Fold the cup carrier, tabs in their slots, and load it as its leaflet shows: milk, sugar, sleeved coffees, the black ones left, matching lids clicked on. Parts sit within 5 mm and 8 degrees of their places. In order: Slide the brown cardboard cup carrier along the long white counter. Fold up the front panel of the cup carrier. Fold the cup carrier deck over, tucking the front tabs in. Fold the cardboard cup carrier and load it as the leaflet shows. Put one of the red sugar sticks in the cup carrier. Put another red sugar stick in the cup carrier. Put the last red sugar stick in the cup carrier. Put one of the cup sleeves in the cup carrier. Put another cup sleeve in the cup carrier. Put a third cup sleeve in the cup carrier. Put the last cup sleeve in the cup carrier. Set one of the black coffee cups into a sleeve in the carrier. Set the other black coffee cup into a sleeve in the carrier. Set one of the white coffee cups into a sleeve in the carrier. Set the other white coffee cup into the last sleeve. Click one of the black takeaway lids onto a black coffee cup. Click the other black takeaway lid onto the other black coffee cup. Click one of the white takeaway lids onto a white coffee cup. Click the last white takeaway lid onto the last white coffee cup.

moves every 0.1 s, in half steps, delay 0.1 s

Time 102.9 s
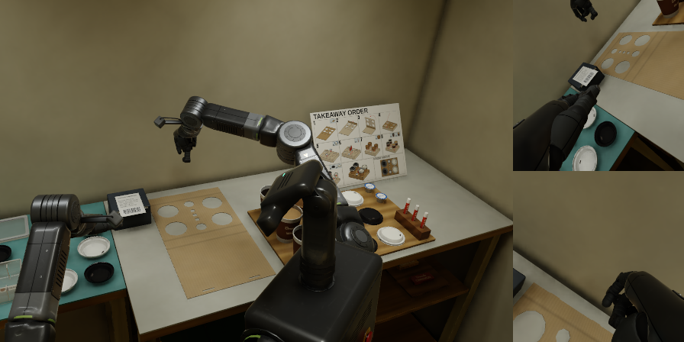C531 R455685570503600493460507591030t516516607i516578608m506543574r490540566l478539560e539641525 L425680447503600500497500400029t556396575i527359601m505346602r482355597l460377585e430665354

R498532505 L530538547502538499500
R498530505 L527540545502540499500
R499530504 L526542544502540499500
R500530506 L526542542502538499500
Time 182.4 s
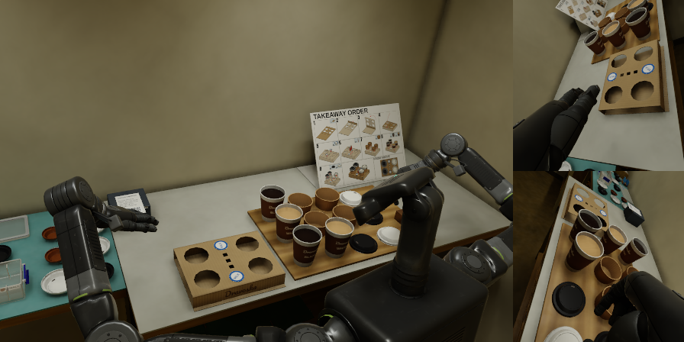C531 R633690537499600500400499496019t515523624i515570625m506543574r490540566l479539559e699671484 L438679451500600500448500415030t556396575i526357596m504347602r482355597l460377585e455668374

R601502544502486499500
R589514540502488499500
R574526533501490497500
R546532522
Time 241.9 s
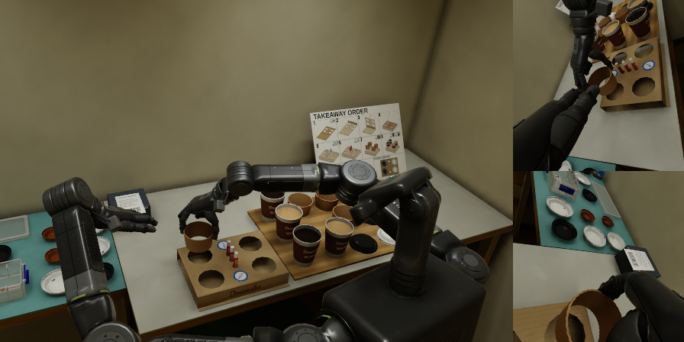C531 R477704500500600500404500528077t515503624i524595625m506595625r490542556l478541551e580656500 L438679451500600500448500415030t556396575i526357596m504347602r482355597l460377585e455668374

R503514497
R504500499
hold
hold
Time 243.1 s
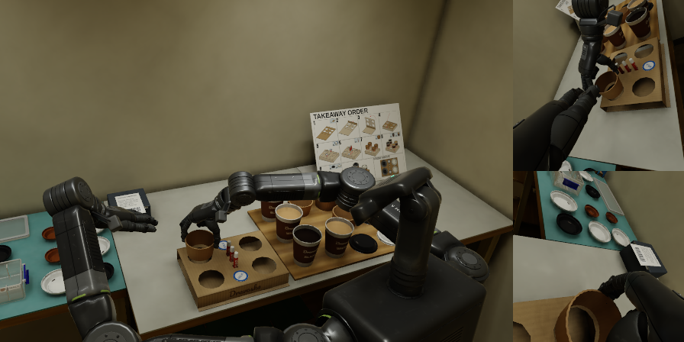C531 R479709499500600500404500529077t515503624i524595625m506595625r490542556l478541551e581661502 L438679451500600500448500415030t556396575i526357596m504347602r482355597l460377585e455668374

R502508499
R502512499
R502510499
R502506499
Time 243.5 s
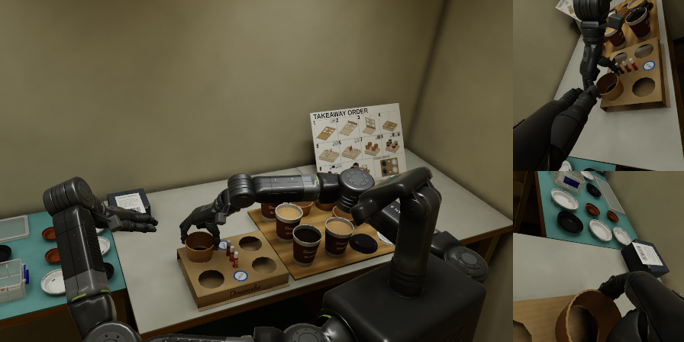C531 R478711499500600500404500529077t515503624i524595625m506595625r490542556l478541551e581662502 L438679451500600500448500415030t556396575i526357596m504347602r482355597l460377585e455668374

R502502499t500508501i500494501m500496500r500501500l500501500
Rt500503500i500498500m500499500l500501500
Rt500499500i500501500m500501500r500499500l500499500
R504498499t500499500i500502500m500502500r500499500l500499500
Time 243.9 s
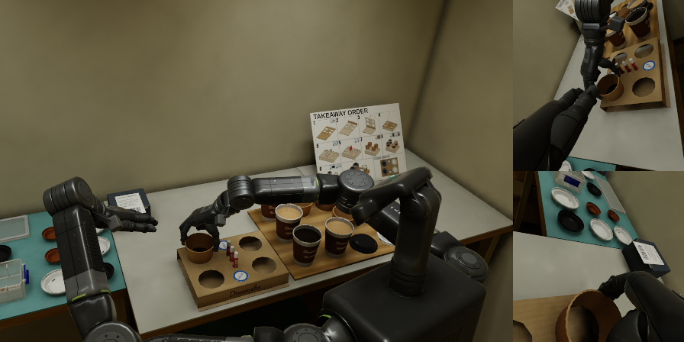C531 R478712499500600500404500529079t515502624i524596625m506595625r490543556l478542551e581663502 L438679451500600500447500415030t556396575i526357596m504347602r482355597l460377585e455668374

Rt500499500i500502500m500502500
Rt500498500i500502500m500502500
Rt500493500i499502501m500505500r500500501l501500501
Rt501489499i500508499m500507500r500498503l501499503
Rt501492499i500505499m500505500r500499506l501499506
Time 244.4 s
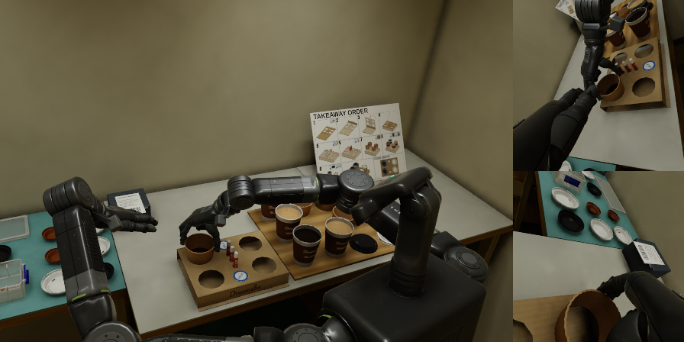C531 R478712499500600500404500529090t514496624i523601626m506600626r491541557l478541551e581663502 L438679451500600500448500415030t556396575i526357596m504347602r482355597l460377585e455668374

hold
Ri500499500r500500503l500499503
Rr500500502l500500502
Rr500500502l500500502
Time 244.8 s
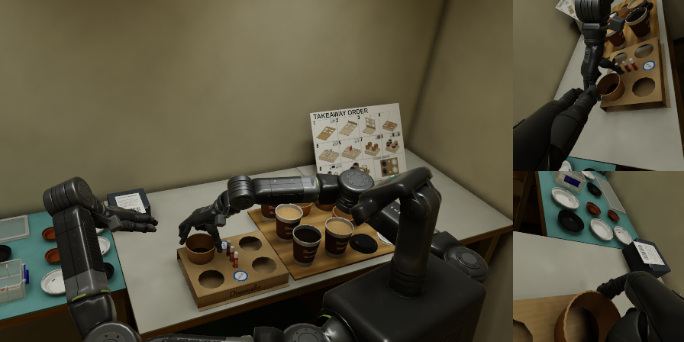C531 R478712499500600500404500529096t515490623i523602626m506603626r491540562l479539557e581663502 L438679451500600500448500415030t556396575i526357596m504347602r482355597l460377585e455668374

hold
Rr499500502l500500502
hold
Rr500500502
R504488501r500500501
R505470502
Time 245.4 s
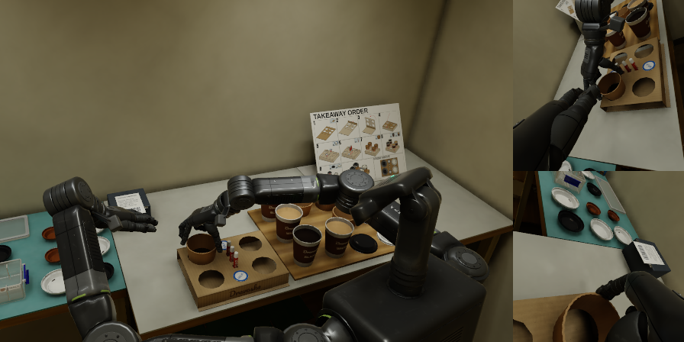C531 R478712499500600500404500529096t515490623i523599626m506603626r490540566l478539560e581663502 L438679451500600500448500415030t556396575i526357596m504347602r482355597l460377585e455668374

R515450512t500499500i500506498m500502500
R531436527
R552436545500502500500
R571446561500506500500e561472533
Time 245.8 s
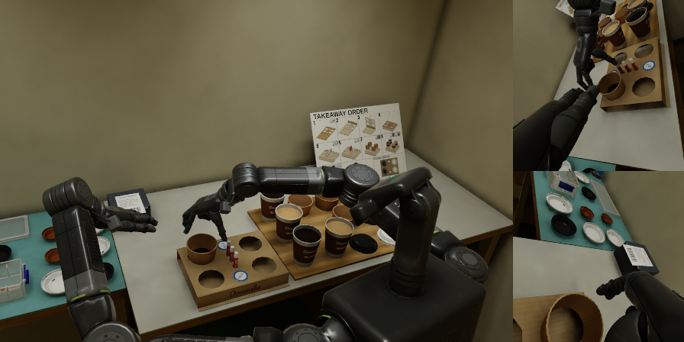C531 R482703502500600500404500529096t515489623i523602626m506605626r490540566l478539560e583659504 L438679451500600500448500415030t556396575i526357596m504347602r482355597l460377585e455668374

R582462574500506500500e573478537
R589476581500506500500
R589486581499506498500
R589490581499506498500
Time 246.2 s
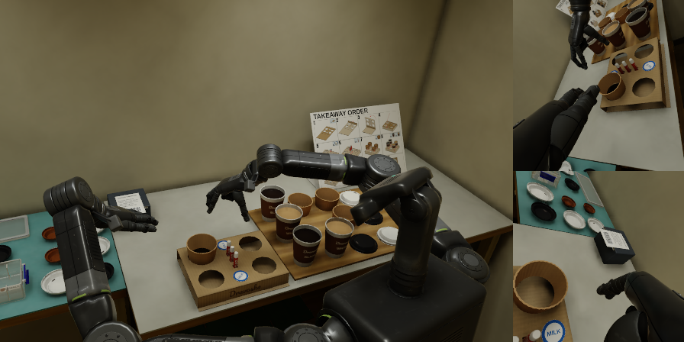C531 R498696518499600501406499533096t515489623i523602625m506605626r490540566l478539560e598655511 L438679451500600500447500415030t556396575i526357596m504347602r482355597l460377585e455668374

R588492579500506500500e573506525
R588492579500506500500e575504520
R589490581500506500500e569504515
R589492581500506500500e566510512
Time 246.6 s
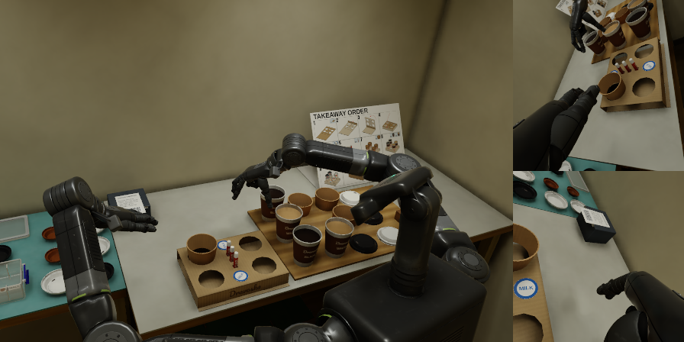C531 R516694534500600501407499537096t515489623i523602625m506605626r490540566l478539560e615656517 L438679451500600500448500415030t556396575i526357596m504347602r482355597l460377585e455668374

R589490583500508500500e565510508
R591492582e560510506
R589492581499506498500e552508502
R589494581500506500500e549508501
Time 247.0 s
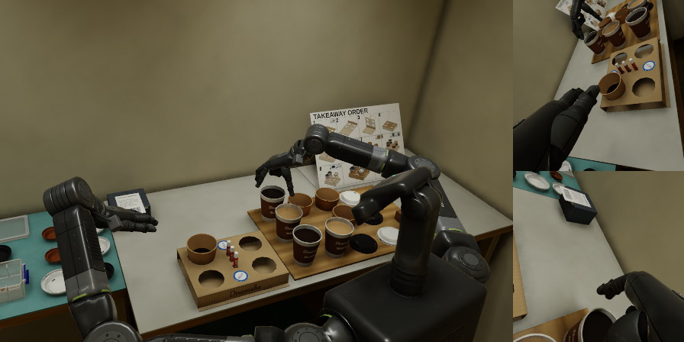C531 R533693551500600500409500541096t515489623i523602625m506605626r490540566l478539560e628658519 L438679451500600500448500415030t556396575i526357596m504347602r482355597l460377585e455668374

R585506578500506500500e543514501
R585522576500506500500e540520500
R573542567500508500500
R554558549500506500500
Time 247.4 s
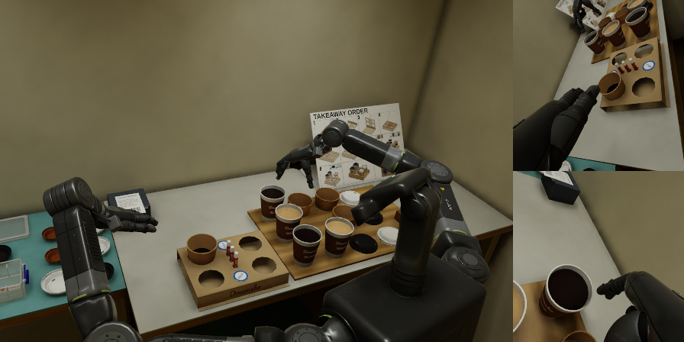C531 R550696567500600500411500545096t515489623i523602625m506605626r490540566l478539560e638661519 L438679451500600500448500415030t556396575i526357596m504347602r482355597l460377585e455668374

R533566526500504500500
R517556513
R506534504
hold
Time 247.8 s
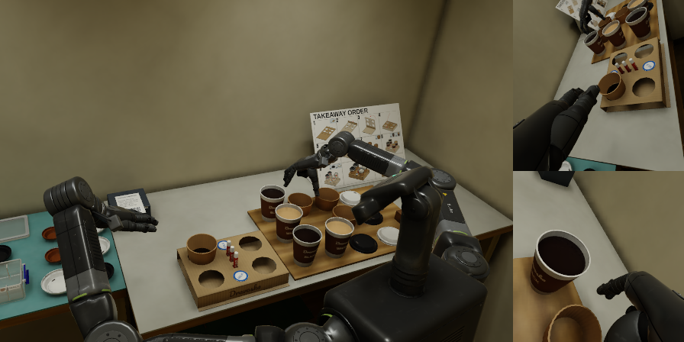C531 R556708572500600500412500547096t515489623i523602625m506605626r490540566l478539560e642667519 L438679451500600500448500415030t556396575i526357596m504347602r482355597l460377585e455668374

R502500499
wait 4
R501500497
hold
hold
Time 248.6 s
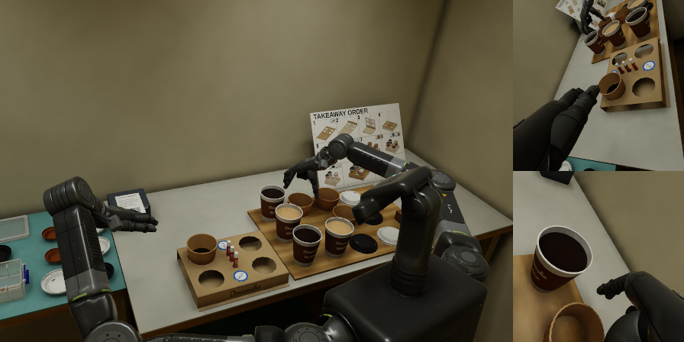C531 R556709573500600500412500547096t515489623i523602625m506605626r490540566l478539560e643668519 L438679451500600500448500415030t556396575i526357596m504347602r482355597l460377585e455668374

hold
R504518499
R506536500
R506546500
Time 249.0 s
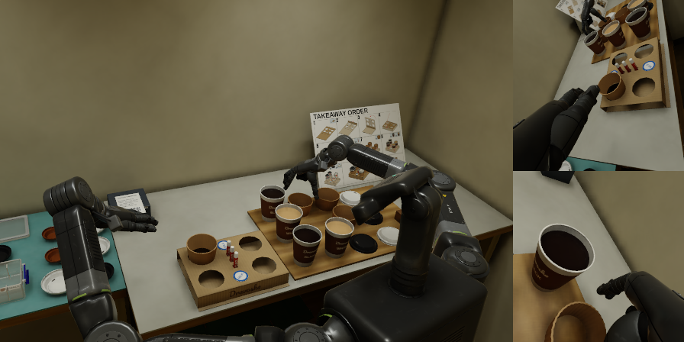C531 R556712572500600500412500547096t515489623i523602625m506605626r490540566l478539560e643669519 L438679451500600500448500415030t556396575i526357596m504347602r482355597l460377585e455668374

R502538499e500510500
R501530497
R501516497
hold
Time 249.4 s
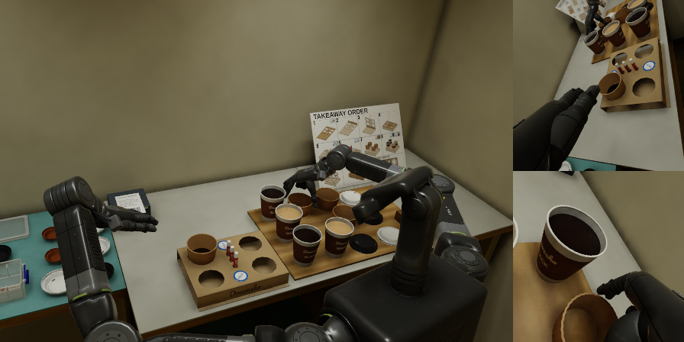C531 R556719573500600500412500547096t515489623i523602625m506605626r490540566l478539560e643671519 L438679451500600500447500415030t556396575i526357596m504347602r482355597l460377585e455668374

hold
R502498499
Rt500505501i501496500m500495500
Rt500511501i501491500m500489500
Rt500512501i501491500m500489500
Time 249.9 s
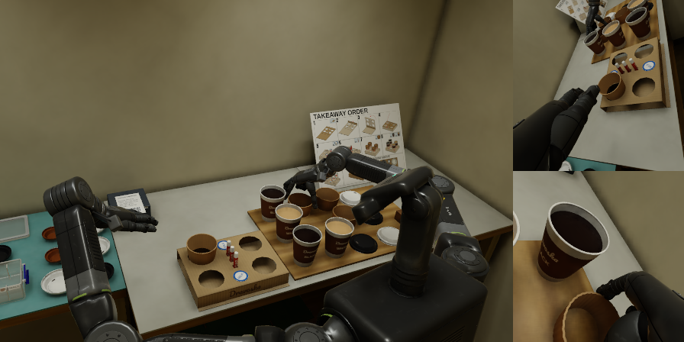C531 R556720573500600500412500547094t515492624i523599626m506602626r490540566l478539560e644672519 L438679451500600500448500415030t556396575i526357596m504347602r482355597l460377585e455668374

Rt500499500i500506498m500489500
Rt500502501i499505500m500502500
Rt500507502i499502501m500501500r500500498l501500498
Rt500515502i500494502m500501500r500500497
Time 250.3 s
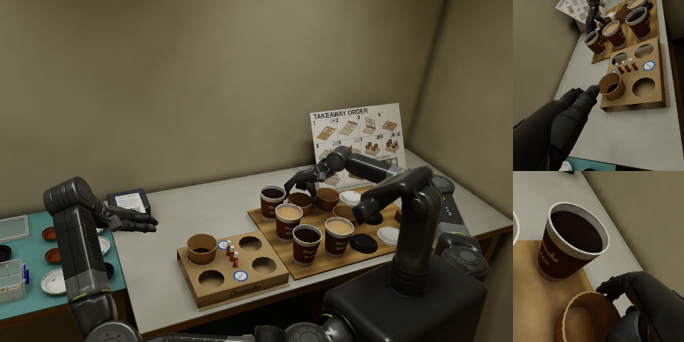C531 R556720573500600500412500547088t515496625i524601626m506595626r490540566l478539560e644672519 L438679451500600500448500415030t556396575i526357596m504347602r482355597l460377585e455668374

Rt500510501m500497500l501500497
Ri500494501m500496500r500500497
Rm500495500r500500497l501500497
hold
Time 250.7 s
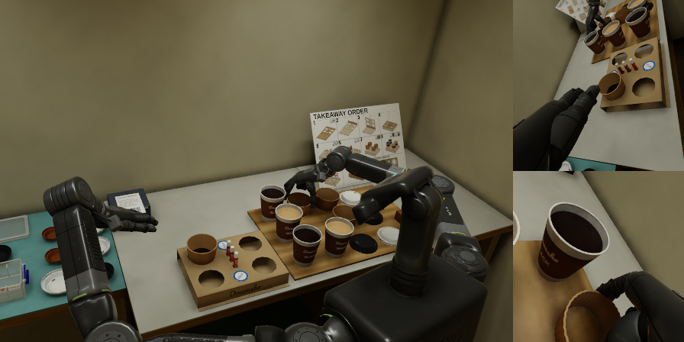C531 R556720573500600500412500547082t515500625i524599626m506595626r490540562l479539556e643672519 L438679451500600500448500415030t556396575i526357596m504347602r482355597l460377585e455668374

Rt501508501i499496501m500495500r500500497l500500498
R502492499l500500498
R502480499
R501466497i500495501r500501498l500501498
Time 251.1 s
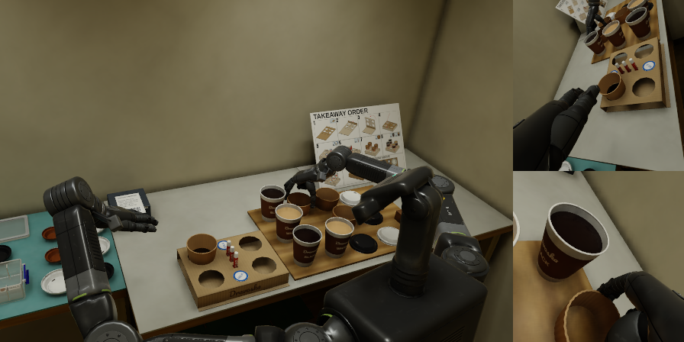C531 R556719573500600500412500547081t515501626i523599626m506595626r490540559l479539554e643672519 L438679451500600500448500415030t556396575i526357596m504347602r482355597l460377585e455668374

R501452497
R502456499
Rt500508500i500496500r500501498l500501499
R502494499
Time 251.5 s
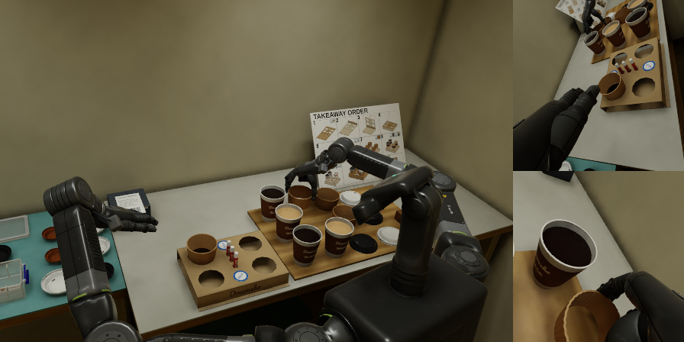C531 R556712573500600500412500547080t516501626i524598626m506594626r490541558l479540552e643669519 L438679451500600500447500415030t556396575i526357596m504347602r482355597l460377585e455668374

R502498499
Rt500509501i500496501m500494500r499502499l500501499
R502494499
R502478499
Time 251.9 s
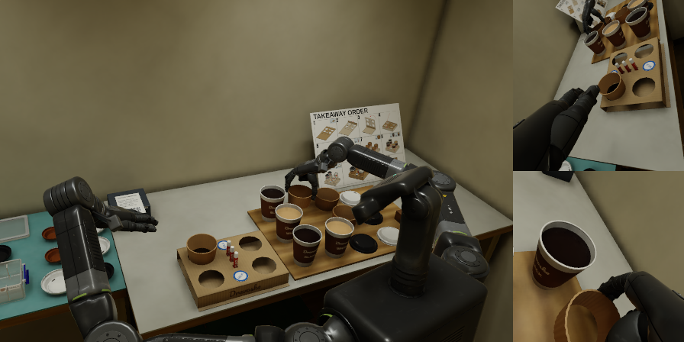C531 R556712573500600500412500547079t515501625i524597626m506594626r490542556l478542551e643669519 L438679451500600500448500415030t556396575i526357596m504347602r482355597l460377585e455668374

R501458497
R501432497
R500416494
R491400482500496500500e482452498
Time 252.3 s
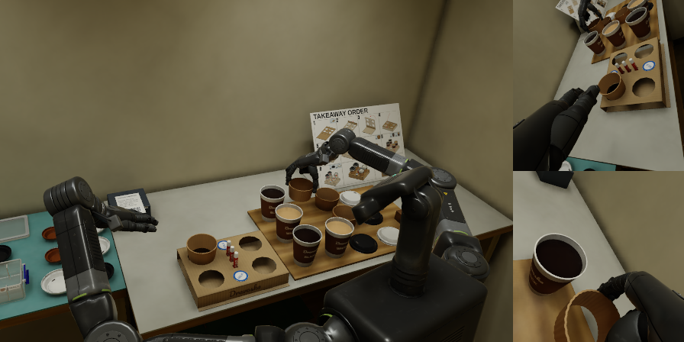C531 R556702572500600500412500547079t515501625i524597626m506594626r490543556l478542551e642666519 L438679451500600500447500415030t556396575i526357596m504347602r482355597l460377585e455668374

R479396465500492500500e479446495
R463408445500490500500
R450432427500490500500
R441460413499490498500
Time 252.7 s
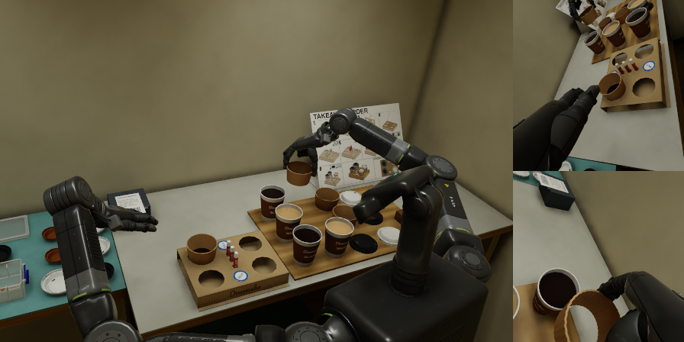C531 R551683564499600500409499543079t515501625i524597626m506594626r490543556l478542551e639657518 L438679451500600500448500415030t556396575i526357596m504347602r482355597l460377585e456667374

R437478408500492500500
R434494405500492500500e470484498
R434500405500490500500e467486497
R435502402500490500500e456484497
